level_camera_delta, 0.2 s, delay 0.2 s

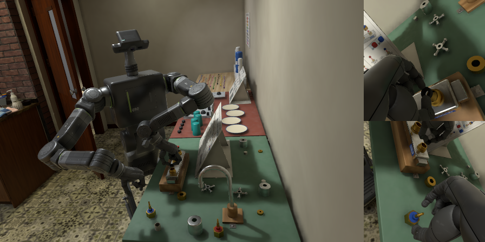R -257 616 850, 0 100 0, 74 0 67, 21, tips 15 22 124, 15 73 126, 6 44 74, -10 40 66, -22 39 59. L -118 638 1055, 0 100 0, -100 0 6, 6, tips 18 -32 107, 18 -61 108, 6 -45 63, -10 -42 56, -22 -42 51. Base. Camera 747, -4 36 93, 99 11 0

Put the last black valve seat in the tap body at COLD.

R500500500t500500500i500499499m500500500r500500500l500500500 L499505500500500500494t500494497i501506497m500501500r500500500l501500500 B500500500
